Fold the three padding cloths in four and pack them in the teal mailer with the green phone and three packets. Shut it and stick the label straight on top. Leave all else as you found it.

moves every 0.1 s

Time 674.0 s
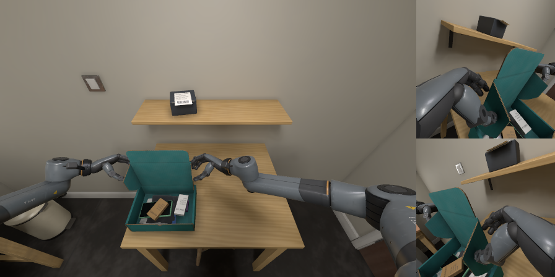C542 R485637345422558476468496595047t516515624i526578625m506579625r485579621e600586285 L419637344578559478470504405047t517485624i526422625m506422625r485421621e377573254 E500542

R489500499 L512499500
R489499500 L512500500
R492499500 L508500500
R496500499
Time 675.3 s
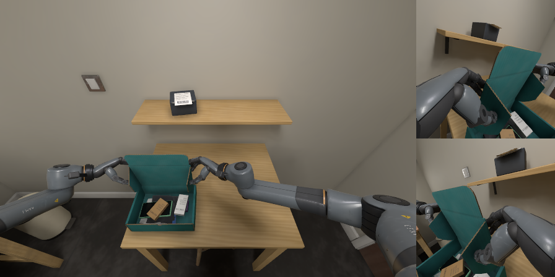C542 R482638341423561484467484593047t517515624i526578625m506579625r485579621e599593281 L423638341578561486471516406047t517485624i526422625m506422625r485421621e376574248 E500542

R500504489510500500500t501500500 L501503489510500500500t500499500
R500504488511500501500 L500504488511500500500
R500505487511501501500 L500505487512500500500
R500506487511501500500 L501505487512500500500
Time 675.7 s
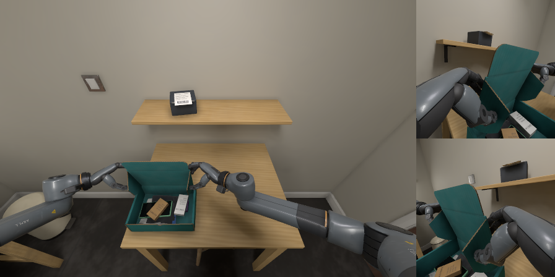C542 R482639337422563494468469589047t517515624i526579625m506579625r485579621e599603269 L423640336578563497471531410046t517484624i526421625m506422625r485421621e375576241 E500542

R499506487512500500500 L501506487512500500500
R499507487513500500500 L501507487512501500500
R500508487513500501500 L500508488512501500500t500501500
R500508488512500501500e473530454 L501508488512500500500i500501500
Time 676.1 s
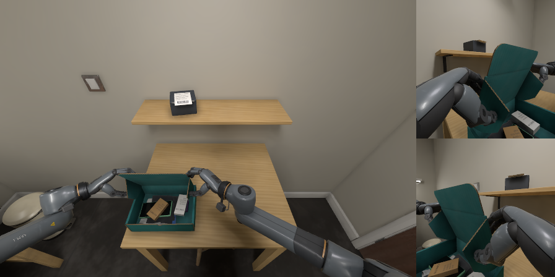C542 R482642332422562506468452582047t517515624i527579625m506579625r485579621e593616253 L423642331577563508470547417047t517484624i526421625m506422625r485421621e376580235 E500542

R500509489512500500500i500498501e470525455 L501508488512500500500
R500510489512500500500 L501509489512500500500i500502500
R500510490512500500500i500497500 L501510490512500499500
R500510490511500500500 L500510490511500500500
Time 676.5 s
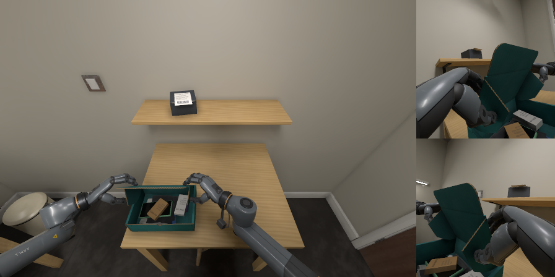C542 R482646327422560517468438571048t517515624i526579625m506579625r485579621e580625235 L423646327578560520470562427047t517485623i526421625m506422625r485421621e379586229 E500542

R500510491510500500500t499500500 L500510491510500500500i500502500
R500509493510500500500 L501509493510500500500
R500509494509500500500 L501509493509500500500
R500508494508500500500 L501508494508500500500i500502500
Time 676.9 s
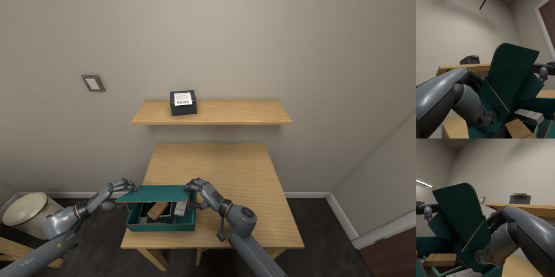C542 R482649324422557526468428561048t516515624i526578625m506579625r485579621e570627225 L423649324577557529470572438047t517485623i526421625m506422625r485421621e382592226 E500542

R500507495507500500500 L501507495508500500500
R499506496507500501500 L501506496507500500500
R500505497 L500504497i500502500
Rt501501500i500498499 L501502499501501500500
